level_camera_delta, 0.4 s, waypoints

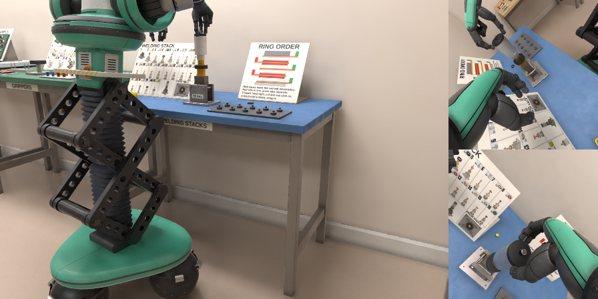R -105 -12 1672, 1 100 1, 29 -1 96, 54, tips 15 11 125, 24 79 125, 7 80 126, -10 43 56, -22 42 51. L -322 9 1818, 0 100 0, -79 0 61, 36, tips 15 -21 124, 24 -73 126, 6 -72 125, -10 -40 66, -21 -39 60. Base. Camera 1049, 0 30 95, 100 1 0

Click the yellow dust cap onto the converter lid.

R500501499500500500508t500496500i500505500m500504500r500498506l500498506 L500500500500500500499t500500500r500500500l500500500 B500500500
